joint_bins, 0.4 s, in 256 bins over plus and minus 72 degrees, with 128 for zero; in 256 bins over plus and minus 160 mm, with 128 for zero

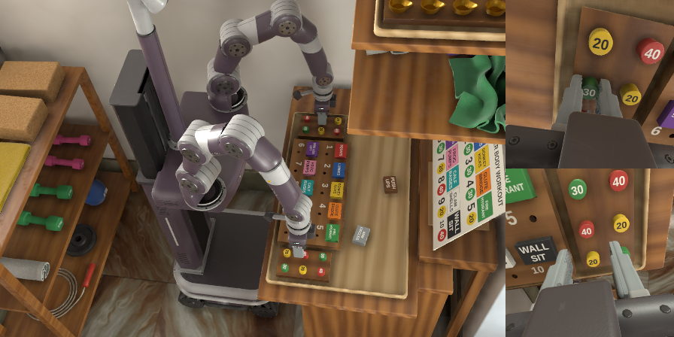R joints 17 13 32 112 0 23 -17, 356 -279 875, -1 0 -100, 0 -100 0, 47. L joints 14 21 37 106 1 16 -15, 369 264 820, -1 -1 -100, 0 -100 1, 20. Torso joints 669. Base. Camera 514 -1093 2443, -18 56 -81, 98 17 -10

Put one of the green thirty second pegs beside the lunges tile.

128 128 128 128 128 128 128 127 128 126 127 129 128 130 128 0 128 128 128 128
